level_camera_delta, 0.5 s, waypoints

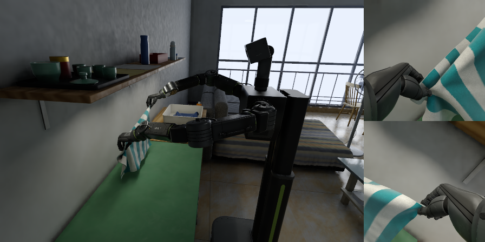R -212 397 1324, -35 93 -15, -94 -34 7, 0, tips 13 34 106, 18 44 106, 4 41 105, -11 38 102, -24 40 92. L -285 493 927, -30 93 22, 91 34 -23, 0, tips 12 -29 106, 18 -41 105, 3 -41 107, -10 -38 103, -23 -40 92. Base. Camera 1500, 1 35 94, 100 -2 0

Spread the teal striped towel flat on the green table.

R500500500500500500500t507546467i496471484m500489493r500500500l500500500 L500500500t508453468i496526484m502516490r500500500l500500500 B500500500
